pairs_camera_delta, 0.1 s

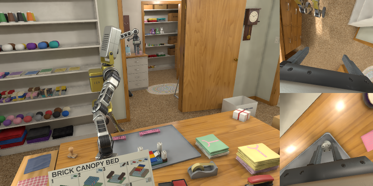R -171 444 1008, 5 94 35, -98 -1 17, 30. L -34 -432 1923, 5 94 35, -27 -33 91, 110. Base. Camera 795, -4 -94 -35

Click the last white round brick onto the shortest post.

R: position x=+11 y=-25 z=-4 rotation rx=-0.1 ry=-1.9 rz=-0.7 grip=-9 | L: position x=+0 y=+0 z=+0
